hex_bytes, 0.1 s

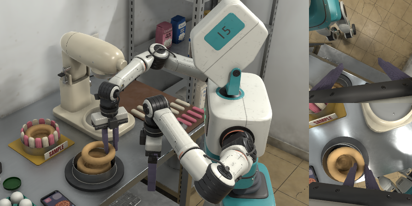R -131 1115 1419, 1 100 0, 91 -1 42, 26. L 28 1003 1152, 0 100 0, -6 0 -100, 128. Camera 1204, 2 54 84, 100 -3 0

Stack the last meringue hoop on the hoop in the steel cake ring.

7E47B78007FA8087E3CDE800800800800800800000
